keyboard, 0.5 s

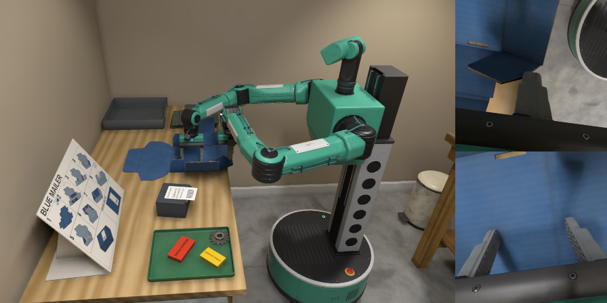R -150 864 1352, 1 99 -14, -100 0 -9, 80. L 30 796 1274, 0 100 0, 100 0 10, 0. Base. Camera 880, 1 52 86, 100 -2 0

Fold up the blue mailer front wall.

L> d3 f6 w47 j5 z38
